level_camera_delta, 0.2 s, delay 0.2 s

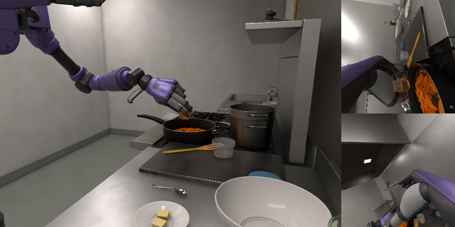R -299 -172 698, 15 21 97, 91 -42 -6, 168, tips 26 -19 216, 37 182 218, 7 183 219, -22 184 213, -49 181 180. L 69 267 1245, 74 63 22, -40 16 90, 54, tips 27 -40 218, 42 -122 219, 11 -120 219, -18 -75 98, -39 -73 89. Camera 1348, 0 22 98, 100 1 0

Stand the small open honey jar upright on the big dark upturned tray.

R500500500500500500500t500500500 L500499503517500497486t501473494i498512498m500512496r500500500l501501500
